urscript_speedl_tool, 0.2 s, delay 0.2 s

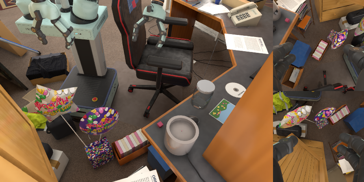R -353 440 680, 0 100 0, 98 0 -18, 94, tips 0 -59 177, 15 57 178, -15 57 178. L 49 521 803, -27 82 -50, -89 0 46, 114, tips 0 69 177, 15 -67 178, -15 -67 178. Camera 780, -1 75 66, 100 1 0

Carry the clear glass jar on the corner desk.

speedl(in_tool([0.012, 0.050, 0.006, 0.00, 0.00, 0.00]), a=5) # right
rq_move(98) # right
set_thumb([0.000, 0.000, 0.000]) # right
set_index([0.000, 0.000, 0.000]) # right
set_middle([0.000, 0.000, 0.000]) # right
speedl(in_tool([-0.041, -0.158, 0.102, 0.45, 0.50, -0.22]), a=5) # left
rq_move(64) # left
set_thumb([0.000, 0.000, 0.000]) # left
set_index([0.000, 0.000, 0.000]) # left
set_middle([0.000, 0.000, 0.000]) # left
